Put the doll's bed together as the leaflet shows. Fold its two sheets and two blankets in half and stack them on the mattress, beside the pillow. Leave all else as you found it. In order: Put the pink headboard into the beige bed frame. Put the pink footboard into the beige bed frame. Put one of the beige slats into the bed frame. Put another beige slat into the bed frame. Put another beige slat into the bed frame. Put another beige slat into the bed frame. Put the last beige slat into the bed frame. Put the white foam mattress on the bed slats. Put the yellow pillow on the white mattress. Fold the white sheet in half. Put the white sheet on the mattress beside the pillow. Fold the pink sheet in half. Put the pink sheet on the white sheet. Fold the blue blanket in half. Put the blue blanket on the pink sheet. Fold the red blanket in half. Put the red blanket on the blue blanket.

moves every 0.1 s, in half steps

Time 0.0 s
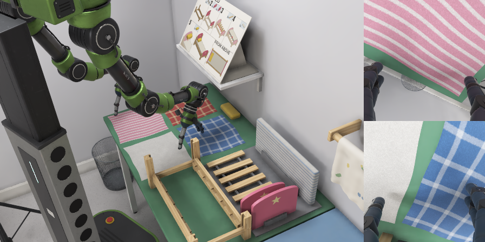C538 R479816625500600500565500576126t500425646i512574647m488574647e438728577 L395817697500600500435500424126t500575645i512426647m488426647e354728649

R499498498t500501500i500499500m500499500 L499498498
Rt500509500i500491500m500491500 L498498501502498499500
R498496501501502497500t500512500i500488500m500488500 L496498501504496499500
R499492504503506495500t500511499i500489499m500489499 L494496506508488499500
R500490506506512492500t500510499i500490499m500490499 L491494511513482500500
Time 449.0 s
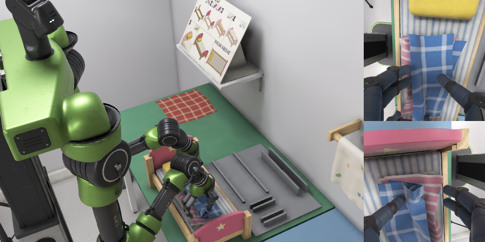C538 R487792495486599493410484459060t500461646i512538647m488538646e430756424 L477783531492600496590509542040t500529646i512472647m488472647e385756530

R478502490 L496494506501500496500
R478500490 L494496506501500496500
R477500489 L494496506
R477500487 L494496506503500497500
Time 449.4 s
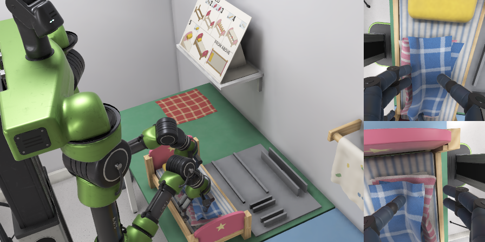C538 R483792494486599493410485459060t500461646i512538647m488538646e428756421 L476782532494600497591507542040t500529646i512472647m488472647e383756530

R477500487 L494496506503500497500
R477498489 L494496506503502495500
R477498489 L494496506
R477498489 L494496506501500496500
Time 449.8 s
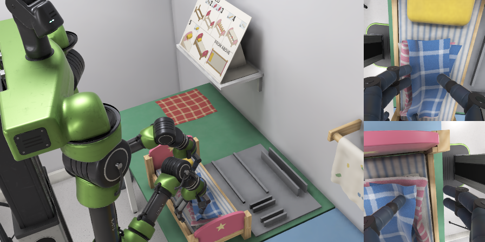C538 R480792492486599493410484459060t500461646i512538647m488538646e426756418 L476782533496600498591505541040t500529646i512472647m488472647e381756530

R477498489 L494496506
R477498489 L494496506503500495500
R477496489 L494496506
R479496488 L494496506503500495500
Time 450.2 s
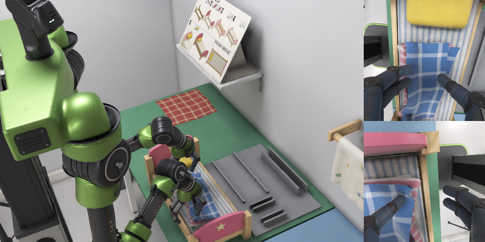C538 R476792490486599493410484459060t500461646i512538647m488538646e425755415 L475781534498600499591502541040t500529646i512472647m488472647e379756530

R480494490 L496496506
R482496491 L496496506
R485498494 L497496503501500497500
R490498495
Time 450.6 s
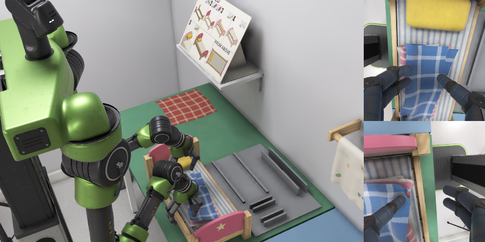C538 R473791488486599493410484459060t500461646i512538647m488538646e424755412 L475781535500600500591500541040t500529646i512472647m488472647e378756530

L498498501
hold
hold
hold
R498496501t500503500i500497500m500498500 Li500501500m500501500
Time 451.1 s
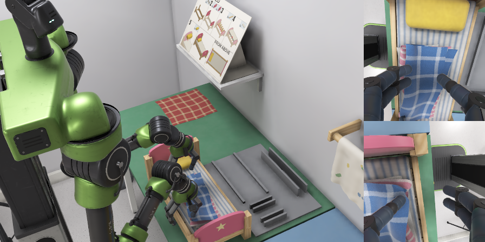C538 R473791488486599493410484459060t500461646i512538647m488538646e424755412 L475781536500600500591500541040t500529646i512472647m488472647e378756530

R498490501t500511500i500490500m500490500 L497498499
R500482500502498499500t500506499i500496500m500495500 L498494501
R503474501t500502500i500498500m500498500 L498492501
R507468502t500502500i500498500m500499500 L501490502
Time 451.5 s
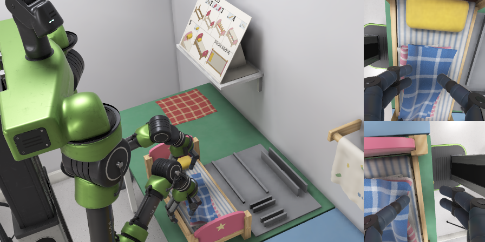C538 R473788488486599494410485458048t500467645i512532647m488532647e424755412 L474780536500600500591500541039t500529646i512473647m488473647e378756530

R512464504501500497500t500511498i500491499m500492499 L501490502
R520462508503500495500t500503500i500497500m500497500 L501488502
R522464510503500495500t500505499i500495499m500495499 L501488502
R525464511503500495500t500497501i500500501m500500501 L501488502
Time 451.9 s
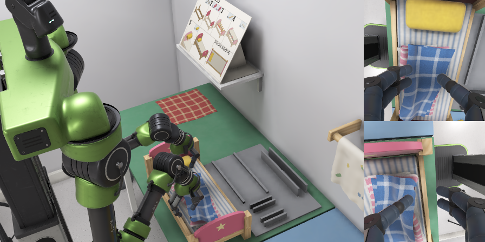C538 R476782490488599495410487458036t500474645i512527646m488527646e425755415 L475778536500600500591500541039t500529646i512473647m488473647e379756530

R527466510503500495500 L503488501
R528470510502500493500i500501500 L503488501
R530472513502500493500t500499500 L503488501
R532476515504500492500 L503490503
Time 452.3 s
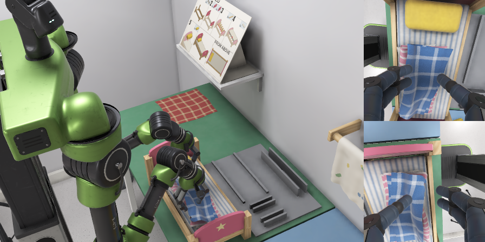C538 R482777492492600496410491458039t500471645i512527646m488528647e427756420 L476776537500600500591500541039t500529646i512473647m488473647e381756530

R534482514504500492500 L503490503
R537486515504500492500 L503490503
R539488515502500493500 L503490503
R539490517502500493500 L503490503
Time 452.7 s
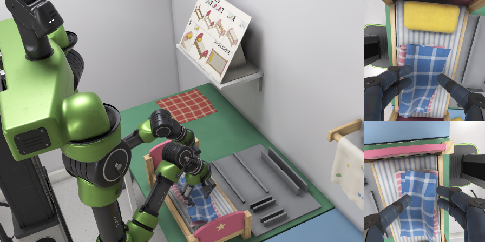C538 R487775494495600498409495458039t500471645i512527646m488528647e430756424 L476775537500600500591500541039t500529646i512473647m488473647e382756530

R539490515502500493500 L503490503
R535492516504500494500 L503490503
R530492513504500494500 L503490503
R522494510503500495500
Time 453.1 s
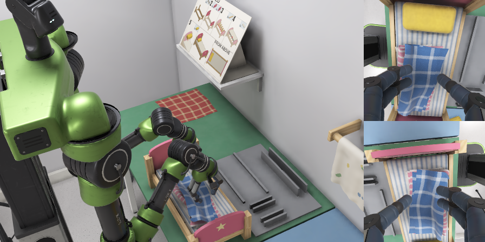C538 R494774497499600500409499458039t500471645i512527646m488528647e432757428 L477774538500600500591500541039t500529646i512473647m488473647e384756529

R516494505
hold
R503498501
hold
hold
